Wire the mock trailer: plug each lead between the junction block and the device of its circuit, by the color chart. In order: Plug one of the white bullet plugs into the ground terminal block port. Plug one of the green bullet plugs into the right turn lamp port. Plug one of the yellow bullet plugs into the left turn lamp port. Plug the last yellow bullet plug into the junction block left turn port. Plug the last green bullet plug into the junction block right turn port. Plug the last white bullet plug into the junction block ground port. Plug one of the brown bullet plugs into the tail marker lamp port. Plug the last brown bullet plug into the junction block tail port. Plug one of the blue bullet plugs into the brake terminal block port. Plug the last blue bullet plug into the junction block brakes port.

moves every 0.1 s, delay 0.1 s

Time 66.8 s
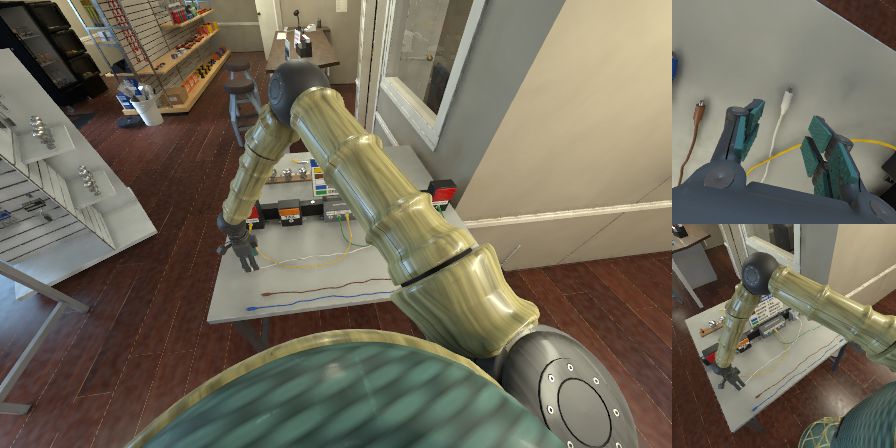C549 R417698375500600500472500596060e485542363

R500516499
R500521498
R499522499
R500518499e496516502
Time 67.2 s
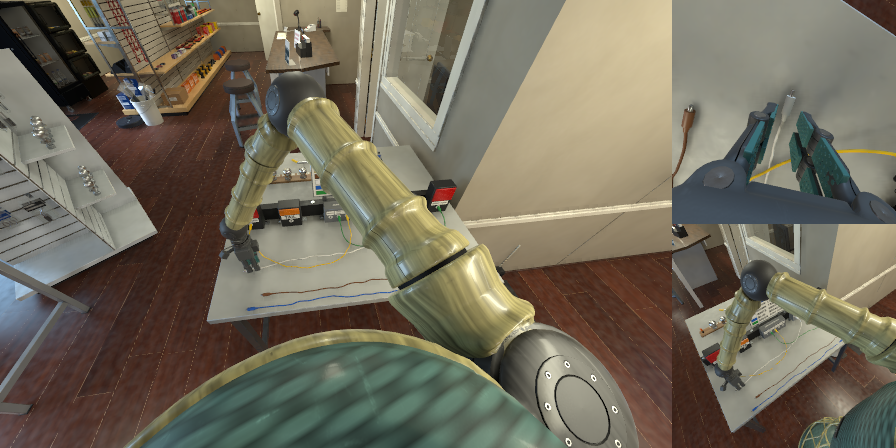C549 R417706374500600500472500596028e483547363

R500512500
R500506500
R500502500
hold
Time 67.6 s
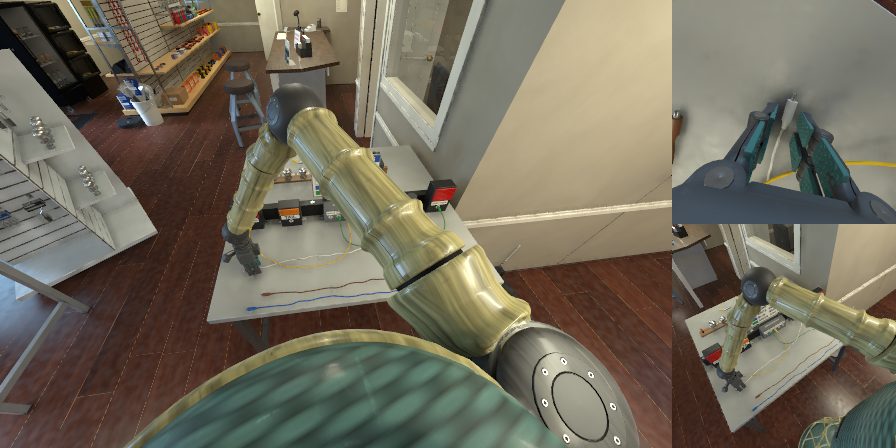C549 R416710375500600500472500596028e482551364

hold
R500502500500500500472
hold
hold
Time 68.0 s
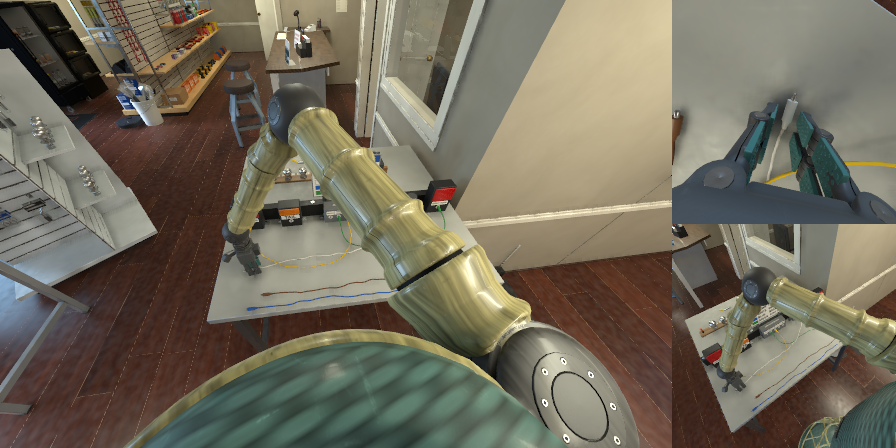C549 R416710374500600499472501596024e482552364

hold
hold
hold
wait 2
R500491501501502500500
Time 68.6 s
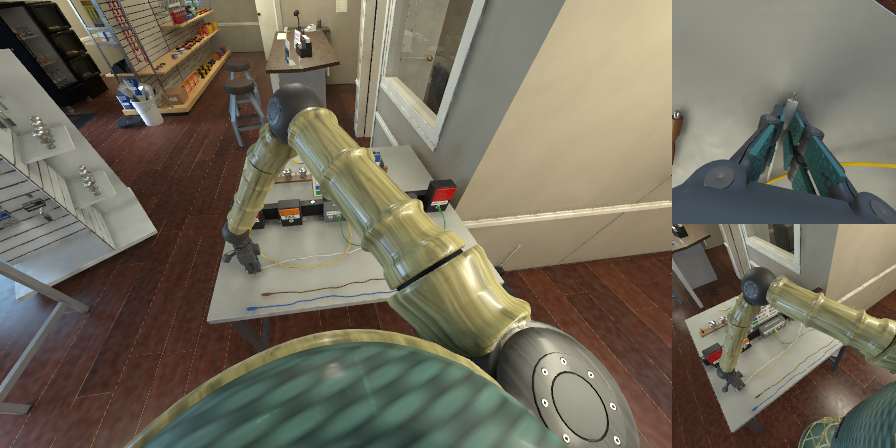C549 R417710374500600500472500596011e482552364

R501479501501505500500
R508467503500512499500
R518464507499519500500
R531473514499523500500
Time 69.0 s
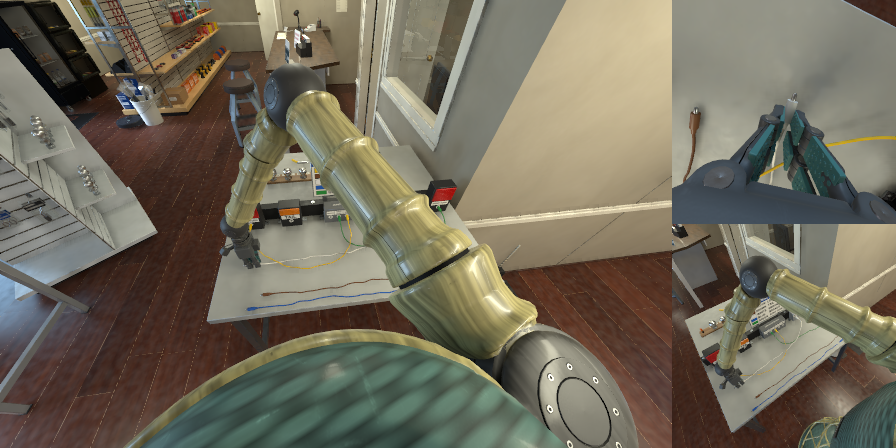C549 R419700376500600500485500599011e484543362

R542487519500524500500e523479505
R547496522500525500500e524485507
R547498522500525500500
R546499521500524499500
